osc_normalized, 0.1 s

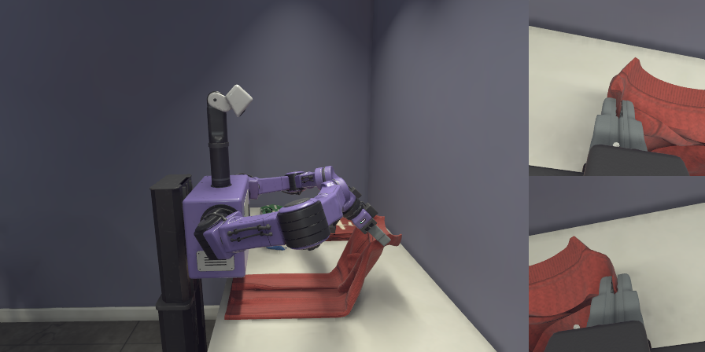R 543 -116 1041, 70 -1 -71, -1 -100 0, 4. L 546 78 1041, 70 -1 -71, -1 -100 0, 4. Base. Camera 214 -1097 1456, -2 98 -21, 100 1 -3

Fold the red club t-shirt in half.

[0.000, 0.000, 0.000, 0.000, 0.000, 0.000, 0.96, 0.000, 0.000, 0.000, 0.000, 0.000, 0.000, 0.97, 0.000, 0.000, 0.000]
